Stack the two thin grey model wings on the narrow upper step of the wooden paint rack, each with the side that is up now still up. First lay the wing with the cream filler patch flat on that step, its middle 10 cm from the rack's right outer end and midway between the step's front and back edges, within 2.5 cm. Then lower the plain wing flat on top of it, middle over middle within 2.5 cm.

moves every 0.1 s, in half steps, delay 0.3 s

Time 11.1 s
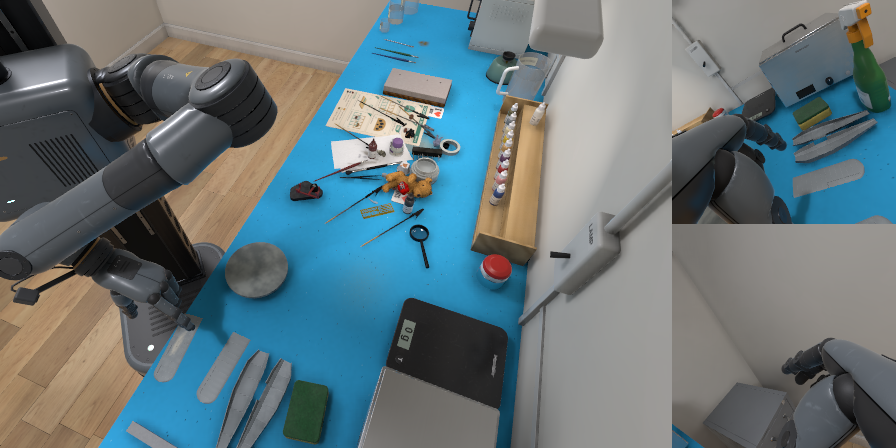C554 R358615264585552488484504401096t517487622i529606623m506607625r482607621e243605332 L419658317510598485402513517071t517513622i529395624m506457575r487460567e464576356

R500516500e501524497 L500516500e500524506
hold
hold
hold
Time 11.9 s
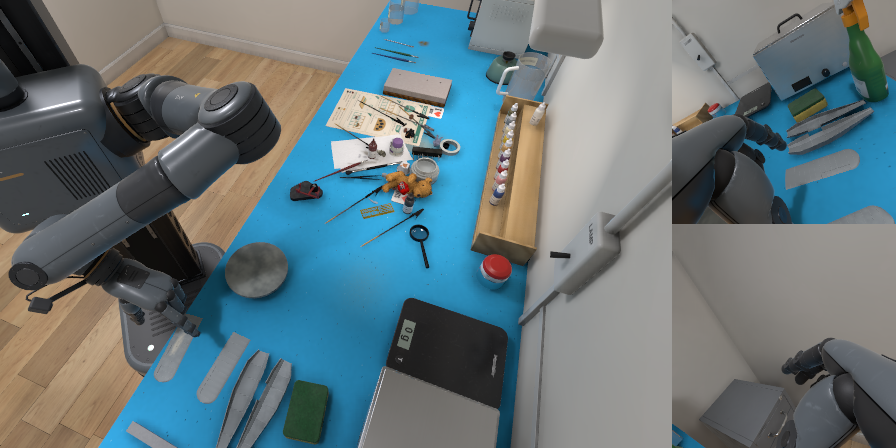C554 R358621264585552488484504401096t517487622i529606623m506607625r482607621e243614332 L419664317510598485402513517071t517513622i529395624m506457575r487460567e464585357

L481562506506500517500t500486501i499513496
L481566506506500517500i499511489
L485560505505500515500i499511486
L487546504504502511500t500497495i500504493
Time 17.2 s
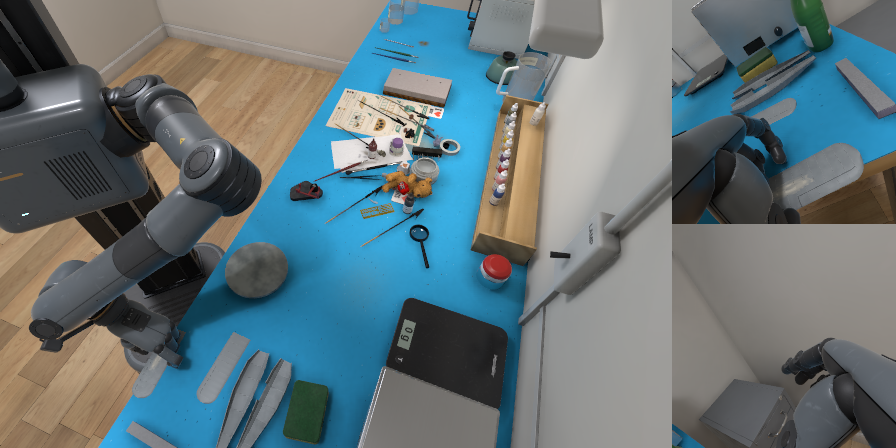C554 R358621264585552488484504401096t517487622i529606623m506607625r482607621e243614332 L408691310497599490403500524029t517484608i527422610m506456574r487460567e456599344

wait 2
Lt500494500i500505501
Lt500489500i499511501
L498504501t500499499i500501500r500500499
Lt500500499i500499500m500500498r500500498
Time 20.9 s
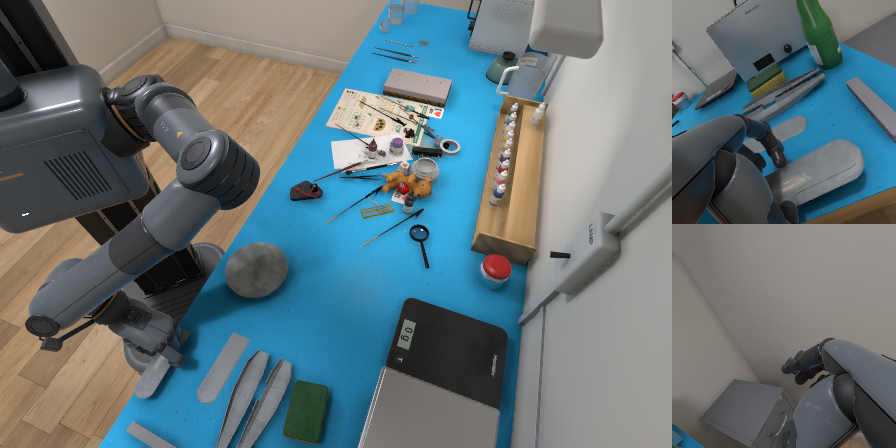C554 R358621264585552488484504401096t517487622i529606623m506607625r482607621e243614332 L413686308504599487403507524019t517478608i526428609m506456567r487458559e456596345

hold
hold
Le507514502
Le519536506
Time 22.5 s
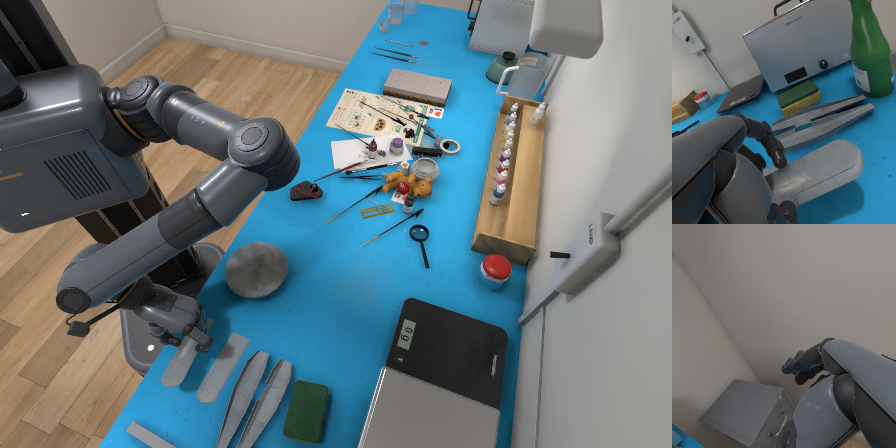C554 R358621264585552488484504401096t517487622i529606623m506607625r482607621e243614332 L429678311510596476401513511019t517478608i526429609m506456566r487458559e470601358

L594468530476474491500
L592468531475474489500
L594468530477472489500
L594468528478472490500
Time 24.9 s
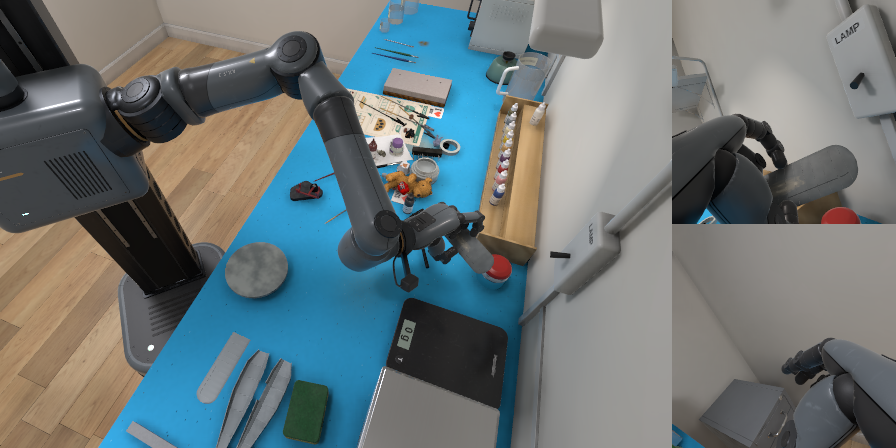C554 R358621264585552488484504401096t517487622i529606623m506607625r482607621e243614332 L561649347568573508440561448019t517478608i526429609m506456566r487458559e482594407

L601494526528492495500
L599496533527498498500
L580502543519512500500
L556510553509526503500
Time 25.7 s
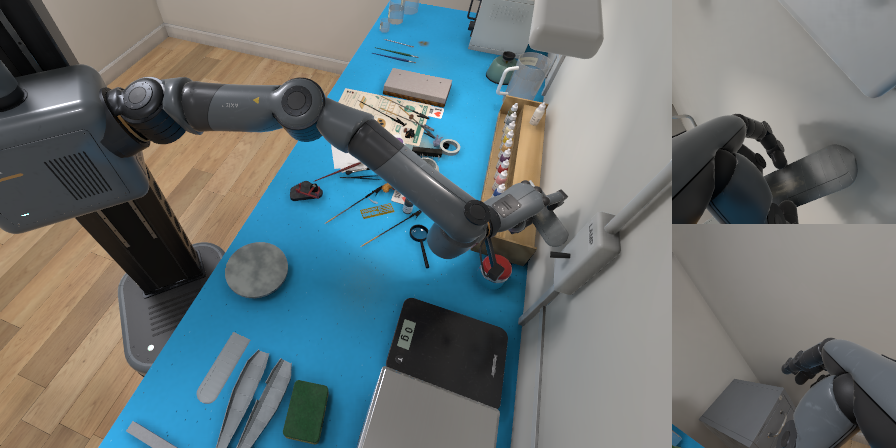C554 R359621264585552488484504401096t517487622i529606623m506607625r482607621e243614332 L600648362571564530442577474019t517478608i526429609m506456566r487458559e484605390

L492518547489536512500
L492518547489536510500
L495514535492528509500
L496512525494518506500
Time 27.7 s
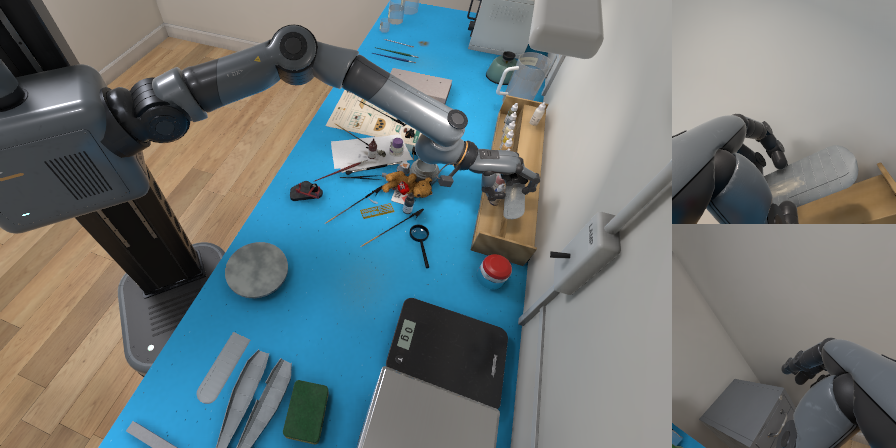C554 R359621264585552488484504401096t517487622i529606623m506607625r482607621e243614332 L600662385555580475419558508019t517478608i526429609m506456568r487459560e479601428

L510510499501502502500
L509516501501502504500
L510512499e513498462
L514508498499500504500e512496454
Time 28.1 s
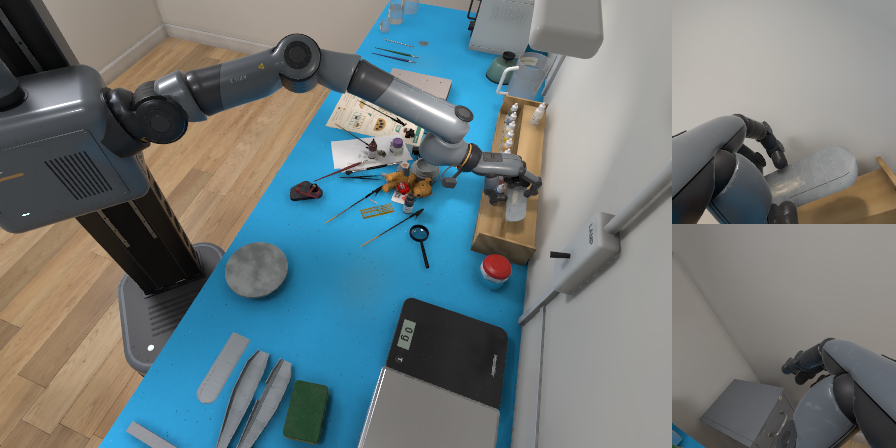C554 R359621264585552488484504401096t517487622i529606623m506607625r482607621e243614332 L602665385553581474418557509019t517478608i526429609m506456568r487459560e480604426

L520514498501500504500
L520512496503502503500
L511506496
L504500501t500497499i500502499
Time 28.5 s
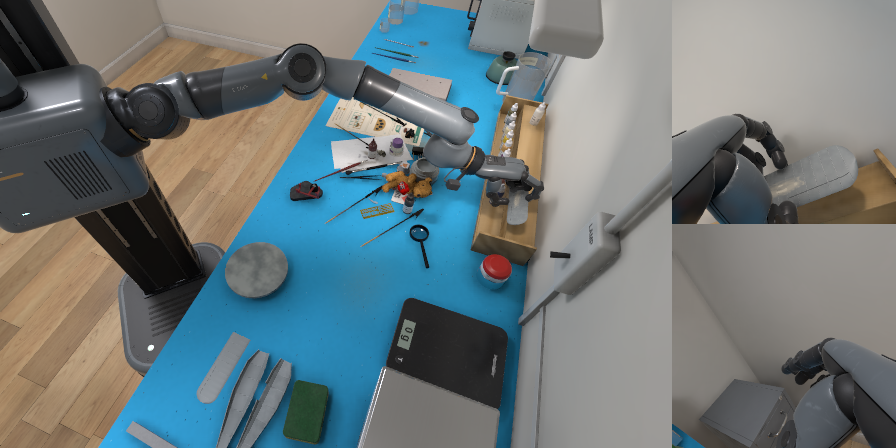C554 R358621264585552488484504401096t517487622i529606623m506607625r482607621e243614332 L604668385550582473417554510019t517478608i526429609m506456568r487459560e483605419

Lm500500499
hold
L500506500501498502500r500499499
L501516502502498506500
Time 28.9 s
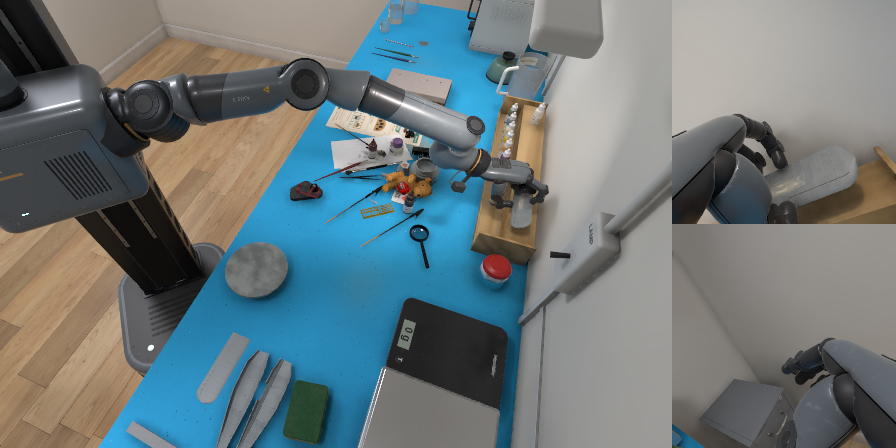C554 R358621264585552488484504401096t517487622i529606623m506607625r482607621e243614332 L606669384549583474416553511019t517478607i526429609m506456568r487459560e484607412

L501516502503500508500
L504508501503500508500
L506502500503500508500
L504504501502500506500i500503499
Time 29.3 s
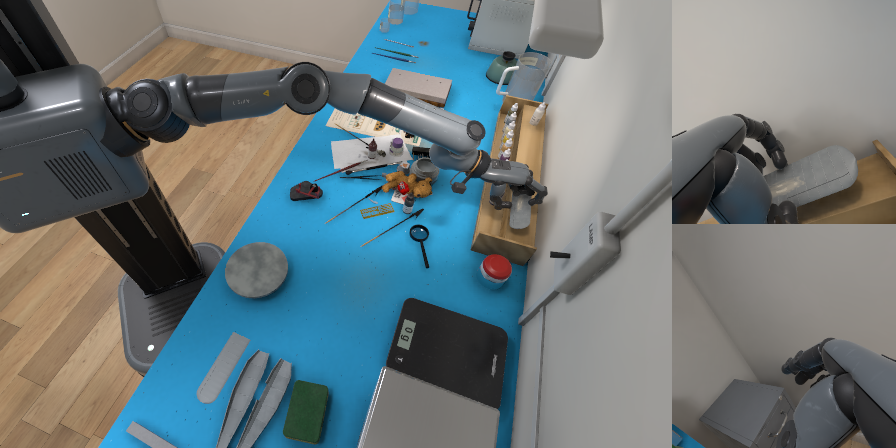C554 R358621264585552488484504401096t517487622i529606623m506607625r482607621e243614332 L606672384547585475414551511019t517478607i526429609m506456567r487458559e484607410

L505510503504498505500m500500499
L505510503504498507500
L503508497503500508500
L501506497r500500499
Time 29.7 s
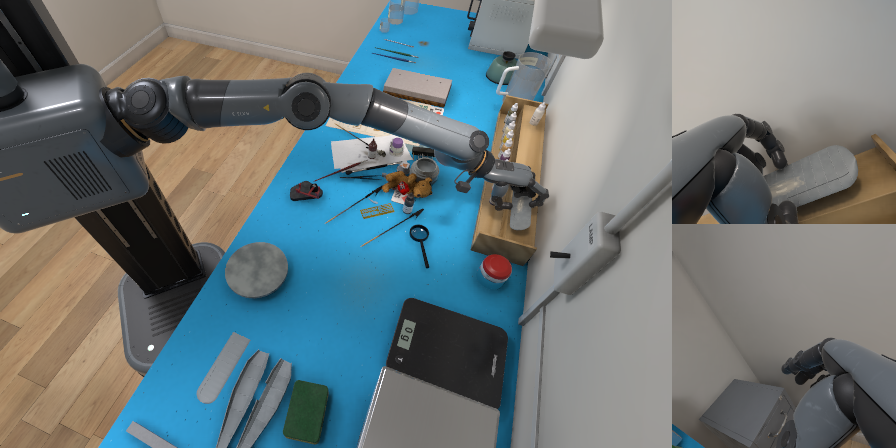C554 R358621264585552488484504401096t517487622i529606623m506607625r482607621e243614332 L607673385543587476412546512019t517478607i526429609m506456567r487458559e485610403

L499506498
L500506500
L500506500
L500506500
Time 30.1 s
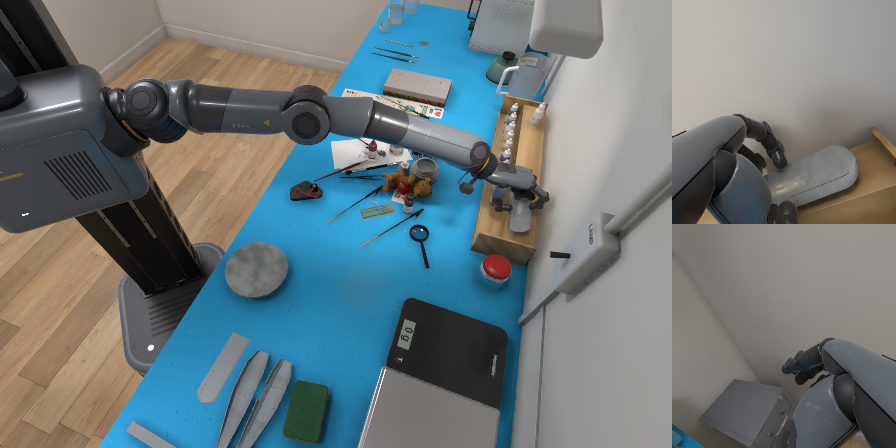C554 R358621264585552488484504401096t517487622i529606623m506607625r482607621e243614332 L608675385539589478410542512019t517478607i526429609m506456566r487458559e485614399

L500508500
L500500500m500499499
L500498500t500497500
hold
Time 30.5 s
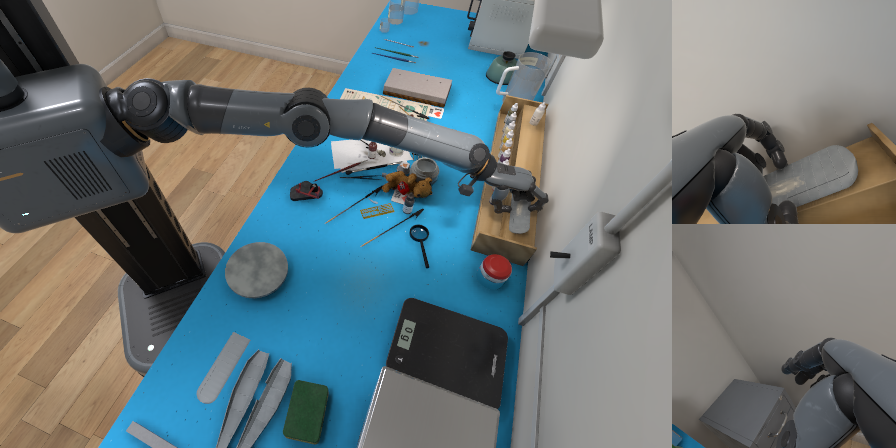C554 R358621264585552488484504401096t517487622i529606623m506607625r482607621e243614332 L608676385539589478410542512019t517478607i526429609m506456566r487458558e485615399

hold
hold
hold
L500502500
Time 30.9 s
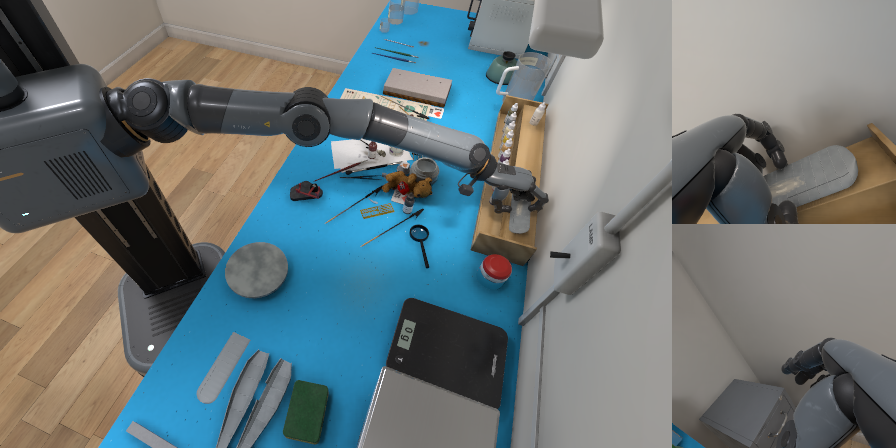C554 R359621264585552488484504401096t517487622i529606623m506607625r482607621e243614332 L608676385539589478410542512019t517478607i526429609m506455565r487458558e485615399

Lt500498499i500502499m500501502r500501502
L498502501t500503501i500498500m500501505r500501505
L496502501t500506500i500495500m500501508r500502507
L494502502t500507500i501494500m500500507r500500506
L494498502t500506500r500500504
L496486501t500503500i500498500
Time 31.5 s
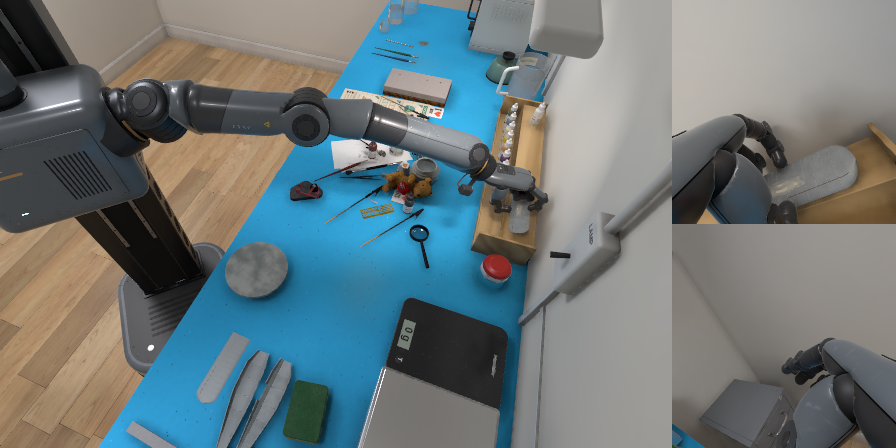C554 R358621264585552488484504401096t517487622i529606623m506607625r482607621e243614332 L608676385539589478410542512019t517478607i526429609m506456568r487459561e485615399

L492476503499500498500t500501500m500500501
L484460503497500492500
L472446505496500487500
L448444501489496487500
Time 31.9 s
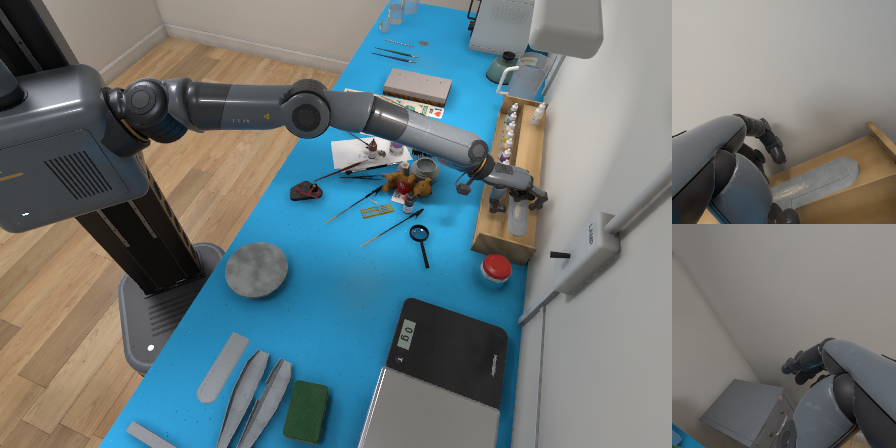C554 R359621264585552488484504401096t517487622i529606623m506607625r482607621e243614332 L607675385539589478410542512029t517485608i527423609m506456574r487459567e485611401

L429442490481492487500
L425444472475488494500e450476616
L434454461471484501500e462490576
L448470458472482509500
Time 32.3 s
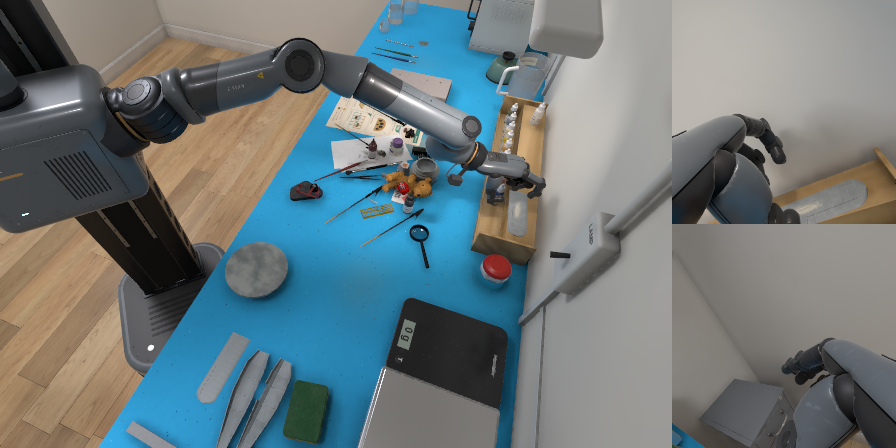C554 R359621264585552488484504401096t517487622i529606623m506607625r482607621e243614332 L600665385547585475414550509029t517485608i527423609m506456575r487459567e481596417

L459484452471482514500
L462490454472482516500
L462488454472480516500
L462486454472480516500
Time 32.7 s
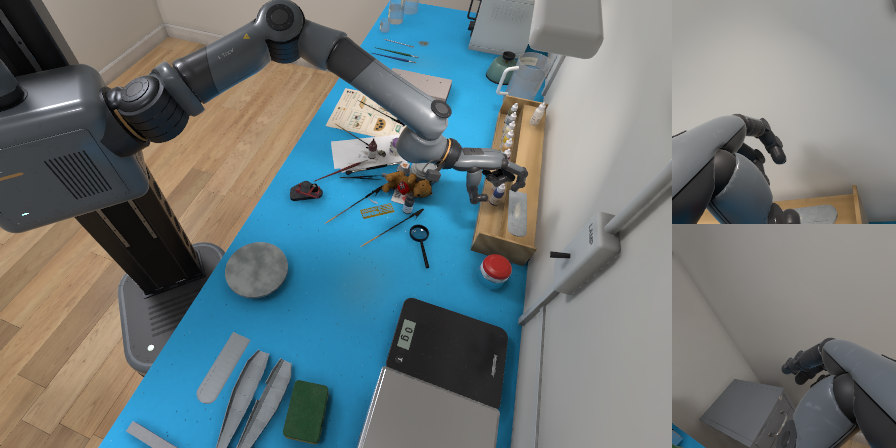C554 R358621264585552488484504401096t517487622i529606623m506607625r482607621e243614332 L586654378551578465415551489029t517485608i527423609m506456575r487459567e473593436

L462488456473482515500
L462488454472482516500
L459490452473482515500
L444492445475482514500
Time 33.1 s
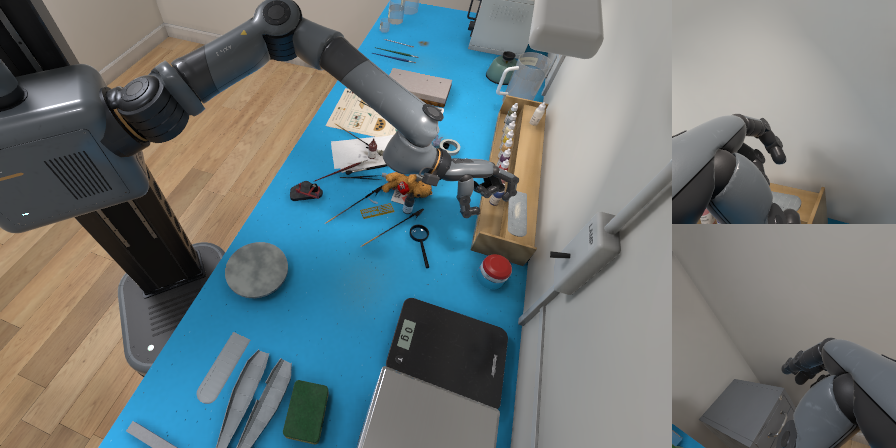C554 R358621264585552488484504401096t517487622i529606623m506607625r482607621e243614332 L577651368548576456413536466029t517485608i527423609m506456575r487459567e472592437

L430496441480484511500
L417504441491488503500
L408512446503492497500
L403520450512496492500
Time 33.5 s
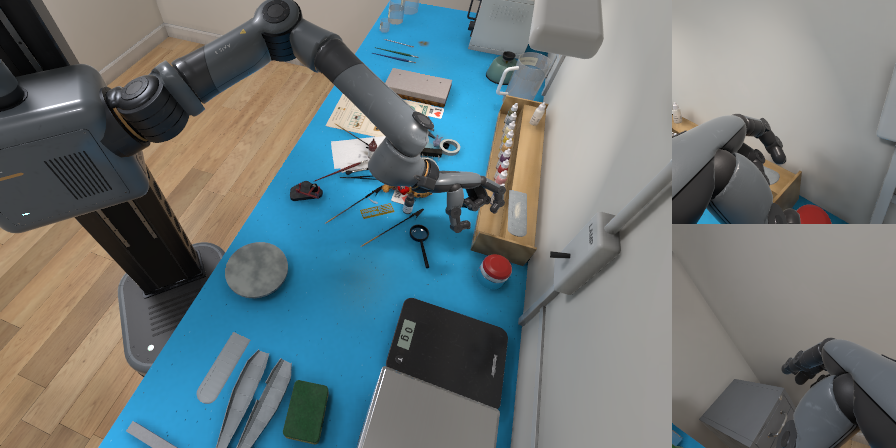C554 R359621264585552488484504401096t517487622i529606623m506607625r482607621e243614332 L567649357546572448416517449029t517485608i527423609m506456575r487459567e473592436

L400524453520500489500
L401526455522504489500
L401526457522506489500
L402526459522508491500
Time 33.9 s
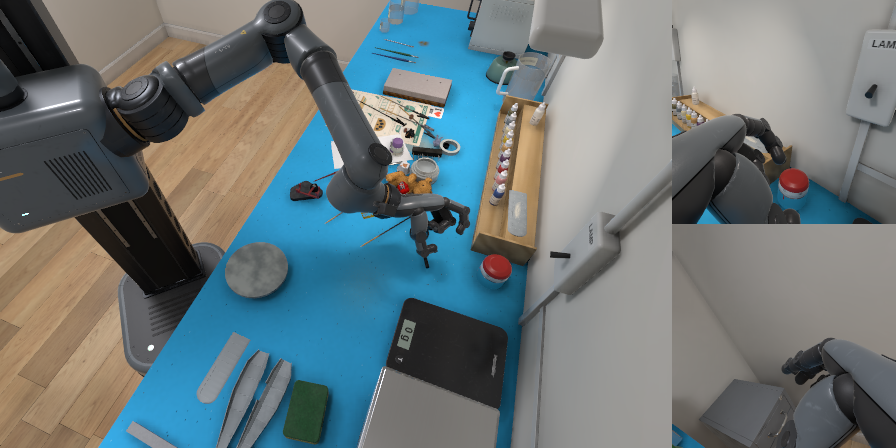C554 R358621264585552488484504401096t517487622i529606623m506607625r482607621e243614332 L547651345551571451420518443029t517485608i527423609m506456575r487459567e474591433

L400526459523510494500e518496441
L399524462523516499500
L400520464520520502500
L401522469520524508500
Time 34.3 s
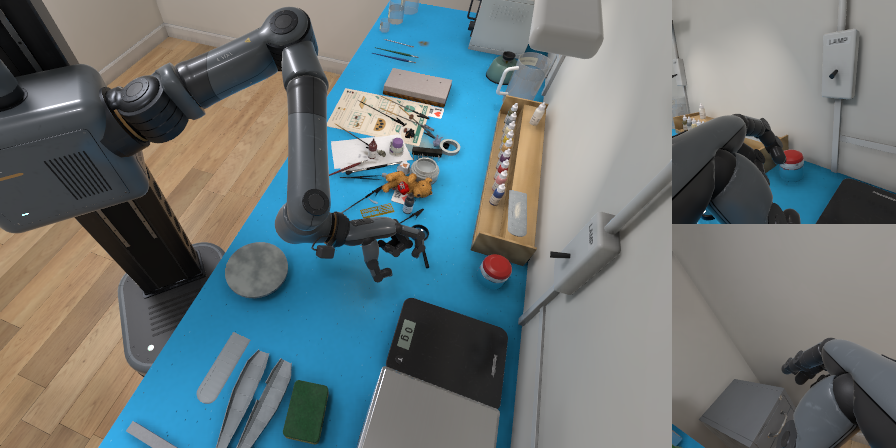C554 R358621264585552488484504401096t517487622i529606623m506607625r482607621e243614332 L526656337555573460420533451029t517485608i527423609m506456575r487459567e478592423

L401518467520526510500
L403518469519528513500
L403518469520528515500e501490460
L401518469520528515500
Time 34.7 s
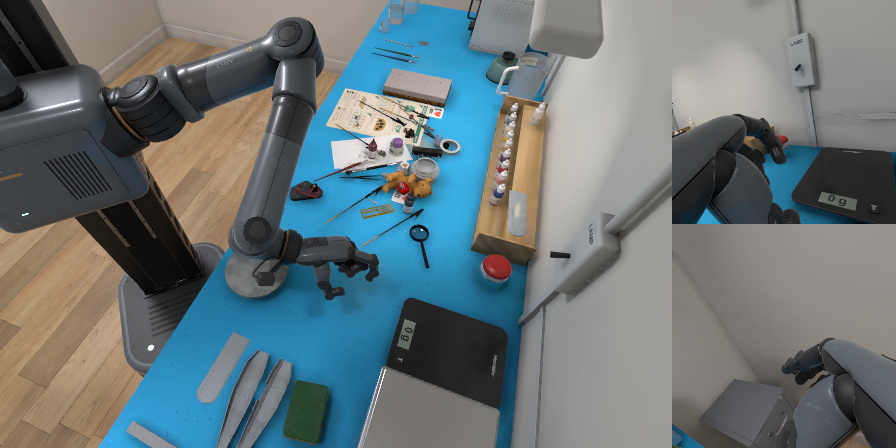C554 R358621264585552488484504401096t517487622i529606623m506607625r482607621e243614332 L503661330549580464413539468029t517485608i527423609m506456575r487459567e481591413

L401516467519530513500
L403518469520530515500
L403518469518528515500
L403522469518528515500
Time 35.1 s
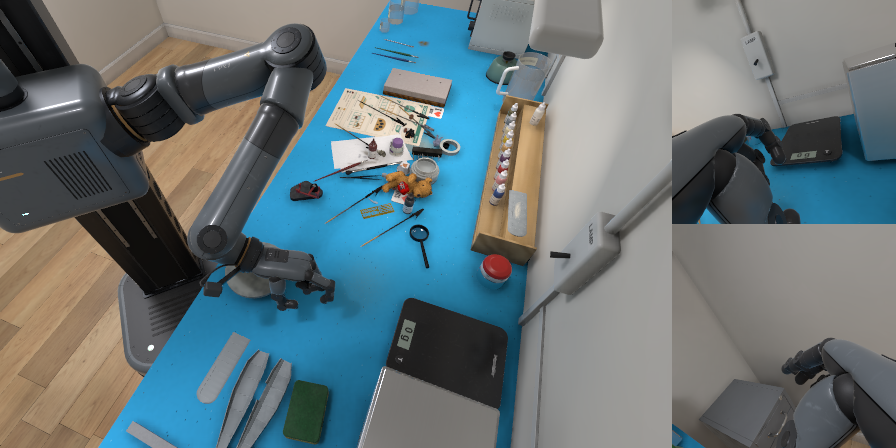C554 R358621264585552488484504401096t517487622i529606623m506607625r482607621e243614332 L481665323534589468406533493029t517485608i527423609m506456575r487459567e481589403

L405528468518528517500e488498430
L409536467520524521500
L417542464520522521500
L439550469516514522500
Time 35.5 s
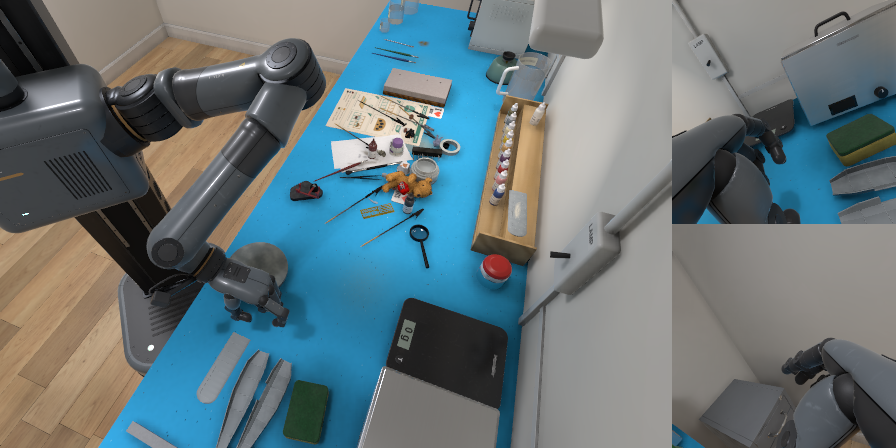C554 R358621264585552488484504401096t517487622i529606623m506607625r482607621e243614332 L460670317518595476404523517029t517485608i527423609m506456575r487459567e480589390

L463556477512506523500
L480548485509502520500
L489534491506502513500
L494518496503500508500
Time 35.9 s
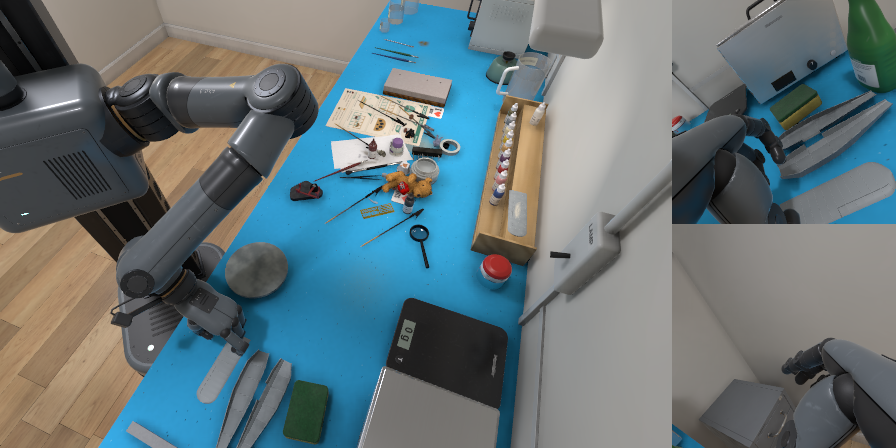C554 R358621264585552488484504401096t517487622i529606623m506607625r482607621e243614332 L441679311501599488406505534029t517485608i527423609m506456575r487459567e477591376

hold
hold
hold
hold
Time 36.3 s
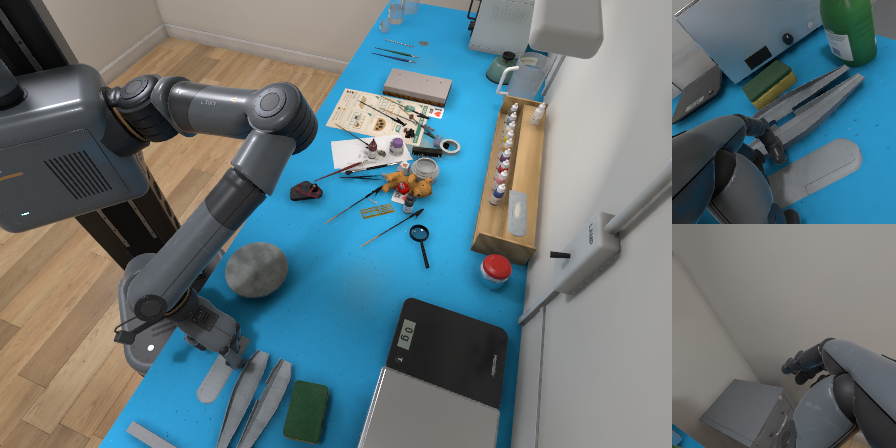C554 R359621264585552488484504401096t517487622i529606623m506607625r482607621e243614332 L438687309491599494406493535029t517485608i527423609m506456575r487459567e477596372

hold
L497508497
L494518494499498498500
L497520497
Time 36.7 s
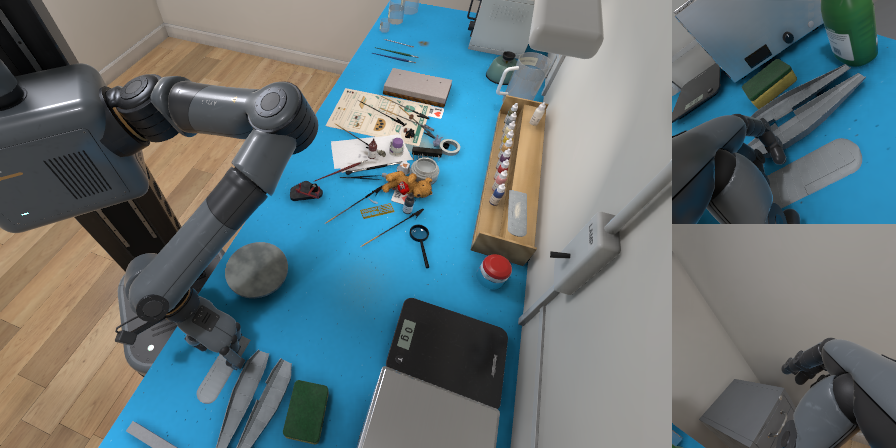C554 R359621264585552488484504401096t517487622i529606623m506607625r482607621e243614332 L438687309490599494406493534029t517485608i527423609m506456575r487459567e477596373

L499516498
L500512500
L501510502
hold
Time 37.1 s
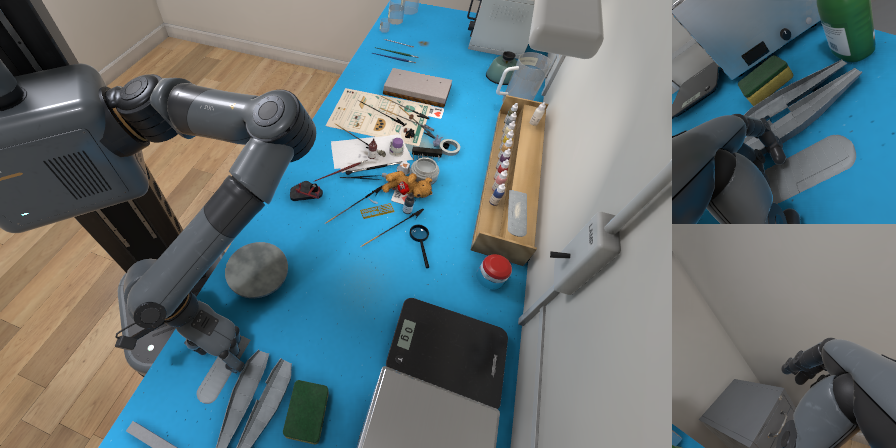C554 R358621264585552488484504401096t517487622i529606623m506607625r482607621e243614332 L437690308491599493406494534029t517485608i527423609m506456575r487459567e476597370

hold
L488502502
L476502504
L465502503i500500501
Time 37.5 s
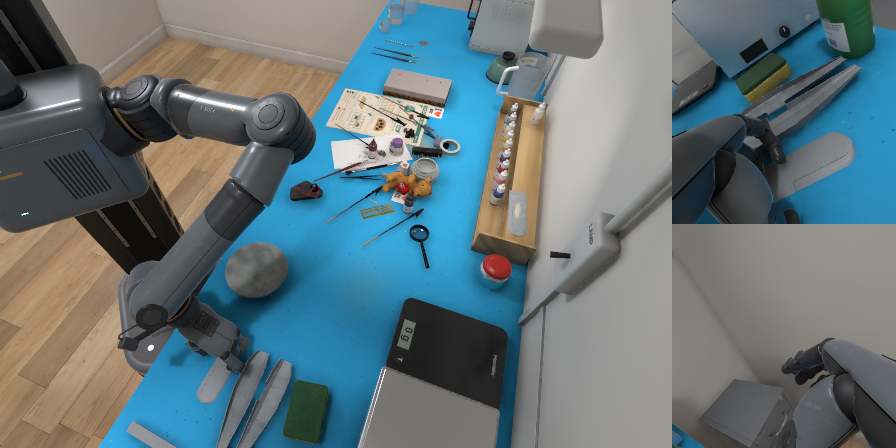C554 R358621264585552488484504401096t517487622i529606623m506607625r482607621e243614332 L437692308491599493406494534029t517485608i527423608m506456575r487459567e476598369

L457502504500498500500
L451502504
L445502506501498502500i500500501e477504461
L443502506501498502500
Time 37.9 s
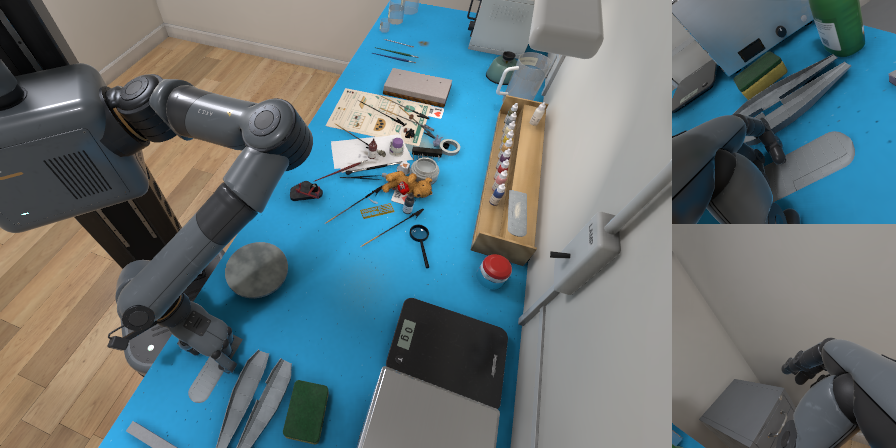C554 R358621264585552488484504401096t517487622i529606623m506607625r482607621e243614332 L432692308491599493406494533029t517485608i527423609m506456575r487459567e475599367

L441502507503496501500
L441504507
L443504506500498500500
L447504507
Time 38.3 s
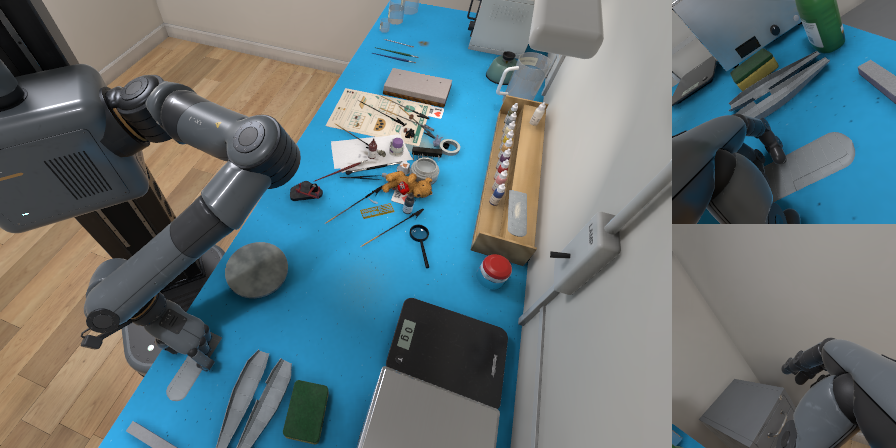C554 R358621264585552488484504401096t517487622i529606623m506607625r482607621e243614332 L421692310491599493405494531029t517485608i527423609m506456575r487459567e470600358

L455504504501498502500
L463504504
L470504504
L482504504
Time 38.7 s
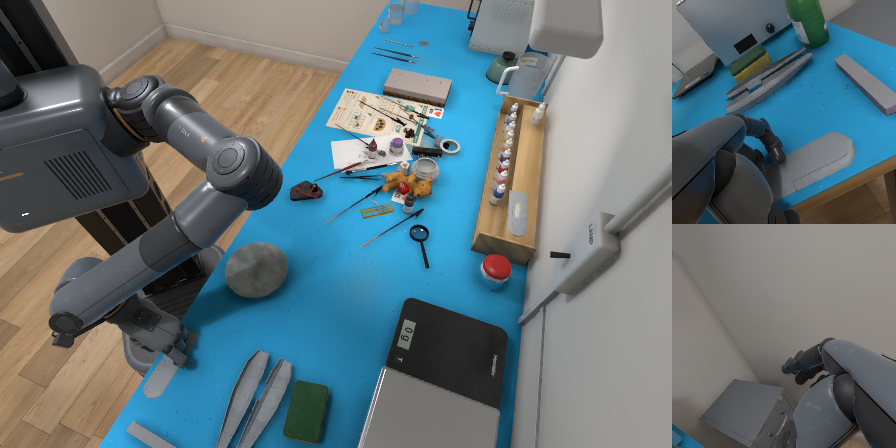C554 R358621264585552488484504401096t517487622i529606623m506607625r482607621e243614332 L409692311492599492405495530029t517485608i527423609m506456575r487459567e463603350

hold
hold
L500496500500498500500
L506492498499498496500
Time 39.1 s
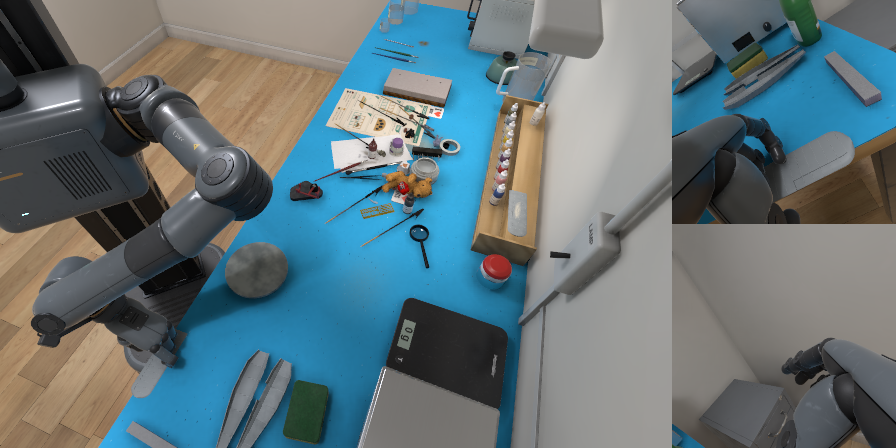C554 R358621264585552488484504401096t517487622i529606623m506607625r482607621e243614332 L404692311492599492405494529029t517485608i527423609m506456575r487459567e459605346

L516496492497498492500
L526504489497500492500
L518510492498500494500i500500499
L508512497
L500508500
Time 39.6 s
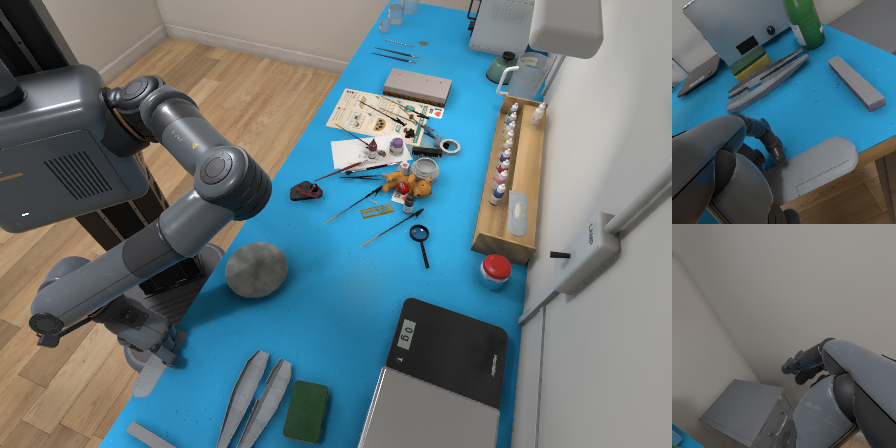C554 R358621264585552488484504401096t517487622i529606623m506607625r482607621e243614332 L406691311495599491404497528029t517485608i527423610m506456575r487459567e459604346

L500504500
Li500500501
hold
hold
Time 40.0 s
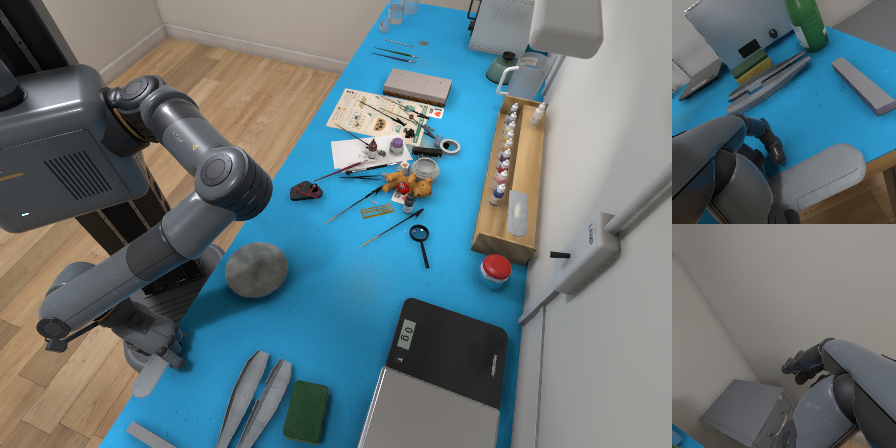C554 R358621264585552488484504401096t517487622i529606623m506607625r482607621e243614332 L409693309497600490404500528029t517485608i527423608m506456575r487459567e459605346

Lt500495500i499505501
L498504501t500489500i499510501
Lt500499500i500501500m500500499r500500499
Lt500500499i500501500m500500498r500500498
Lm500500497r500500497
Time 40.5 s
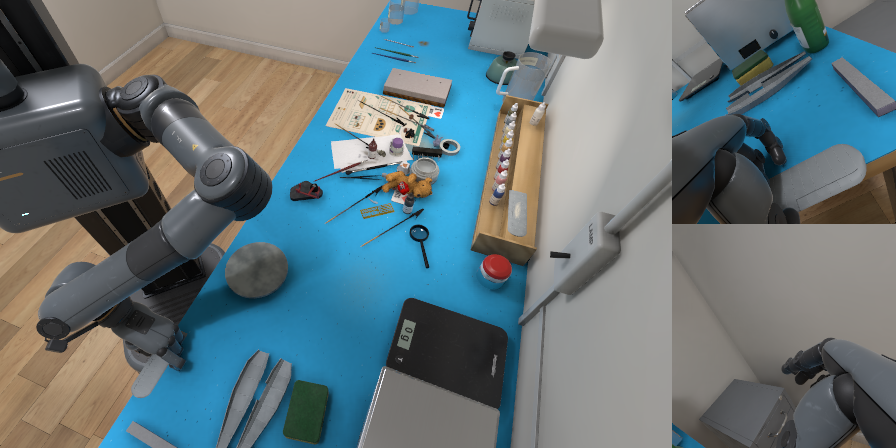C554 R358621264585552488484504401096t517487622i529606623m506607625r482607621e243614332 L409693309497599490404500528025t517482608i527425609m506456575r487459567e459605346

Lt500499500
Lm500500498r500500498
hold
Lt500499500
hold
